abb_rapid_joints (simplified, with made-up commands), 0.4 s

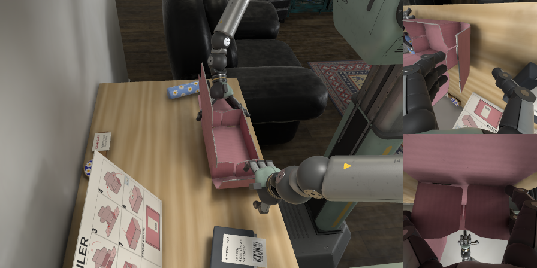R joints 58 48 -112 88 -17 23 -65, 411 -120 41, -6 75 -66, -98 -16 -10, 126, tips 0 -103 125, 23 64 146, 0 102 129, -23 72 146. L joints 78 77 -115 113 -34 10 30, 394 270 153, 8 -56 -82, 4 83 -56, 79, tips 0 49 145, 23 -49 147, 0 -48 147, -23 -49 147. Torso joints 873. Base. Camera 618 734 852, -10 -69 -72, -99 11 3
T_ROB_R: MoveAbsJ [58.5,48.5,-112.4,88.4,-17.2,23.0,-64.8], v10, fine, tool0;
T_ROB_R: g_MoveTo 126.1;
T_ROB_R: Set_thumb [0.0,-102.7,125.0];
T_ROB_R: Set_index [23.0,64.3,146.3];
T_ROB_R: Set_middle [0.0,102.5,128.7];
T_ROB_R: Set_ring [-23.0,72.1,146.2];
T_ROB_L: MoveAbsJ [78.1,77.1,-115.4,113.5,-34.4,10.5,30.2], v10, fine, tool0;
T_ROB_L: g_MoveTo 78.9;
T_ROB_L: Set_thumb [0.0,48.9,145.2];
T_ROB_L: Set_index [23.0,-48.6,146.8];
T_ROB_L: Set_middle [0.0,-47.7,146.6];
T_ROB_L: Set_ring [-23.0,-48.6,146.7];
Set_torso [872.9];
Set_base [0.0,0.0,0.0];

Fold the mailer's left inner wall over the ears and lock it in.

T_ROB_R: MoveAbsJ [57.6,48.2,-112.4,87.8,-15.4,21.9,-66.3], v10, fine, tool0;
T_ROB_R: Set_thumb [0.0,-100.6,127.1];
T_ROB_R: Set_index [23.0,59.2,147.9];
T_ROB_R: Set_middle [0.0,101.9,128.7];
T_ROB_R: Set_ring [-23.0,59.7,150.4];
T_ROB_L: MoveAbsJ [73.6,79.7,-116.7,109.3,-29.0,12.6,22.4], v150, fine, tool0;
T_ROB_L: g_MoveTo 79.5;
T_ROB_L: Set_thumb [0.0,48.8,145.1];
T_ROB_L: Set_index [23.0,-48.2,146.8];
T_ROB_L: Set_middle [0.0,-47.2,146.5];
T_ROB_L: Set_ring [-23.0,-49.1,146.7];
Set_base [0.1,0.0,0.0];
